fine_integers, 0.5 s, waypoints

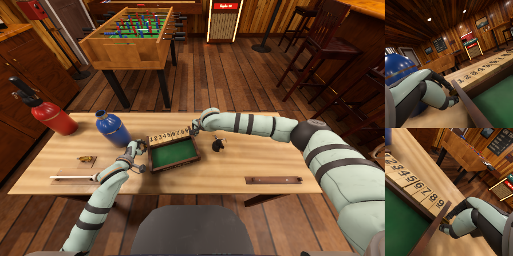R 511 -12 38, -14 12 -98, 95 30 -10, 3, tips 13 29 104, 13 50 105, 6 38 52. L 432 228 37, 48 -28 -83, -87 -28 -41, 5, tips 14 -28 104, 16 -55 106, 5 -37 53. Base. Head 0 46. Camera 136 0 582, 60 0 -80, 0 -100 0
51115,-1246,3783,-17587,-23822,-182,262,1333,2870,10405,1305,5032,10514,566,3752,5238,43154,22828,3724,-22870,18322,-8798,493,1388,-2844,10420,1572,-5505,10557,514,-3690,5342,0,0,0,-9,8003

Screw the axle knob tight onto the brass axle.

51139,-1181,3886,-17555,-23772,-144,53,1433,5069,9506,1795,2770,9459,564,3759,5241,43426,22842,3654,-28425,20078,-4682,1654,1288,-1864,10421,1267,-5978,10561,513,-3556,6066,5,-30,-1,-26,8016
